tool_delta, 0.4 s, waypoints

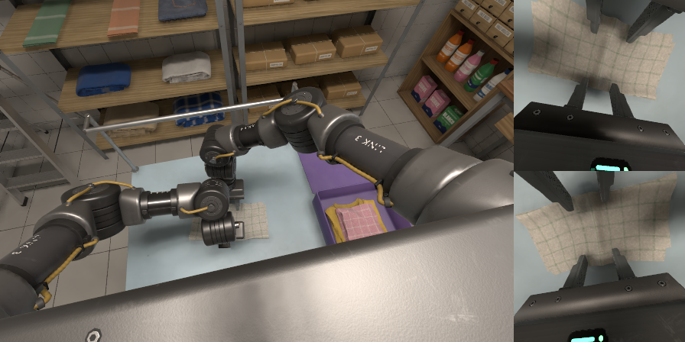R -95 757 295, 1 98 -21, -100 0 -5, 46. L -92 750 202, -1 98 21, 100 0 5, 40. Base. Head -12 60. Camera 796, 0 87 50, 100 0 0

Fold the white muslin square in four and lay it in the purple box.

R501500502500502500500 L500500504499500503500 B500500500 E499500
